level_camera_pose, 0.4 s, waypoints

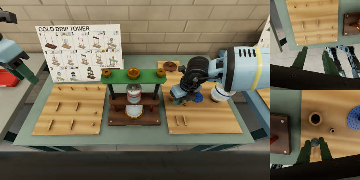R 206 505 288, -1 100 0, 94 1 34, 23. L -322 277 239, 0 100 1, 94 0 -33, 39. Base. Head 0 55. Camera 572, 0 82 57, 100 0 0
R551626322499600500594501534023 L420569310500600501594500467039 B500500500 E500500

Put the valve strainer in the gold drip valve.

R544586326499600500594501535017
